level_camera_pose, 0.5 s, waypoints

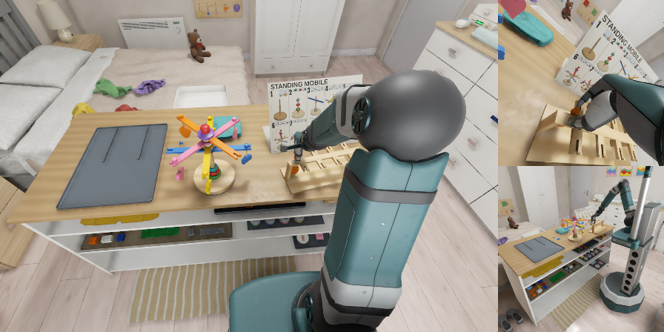R 178 612 566, 0 100 2, 7 -2 100, 15, tips 15 25 125, 15 68 126, 6 43 74. Base. Head -6 50. Camera 1525, 0 77 64, 100 0 0
R545653391500600502507498600015t500500500i500500500m500500500 B500500500 E500500

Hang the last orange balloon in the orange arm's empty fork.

R544653391500600502507498600004t500508500i501490500
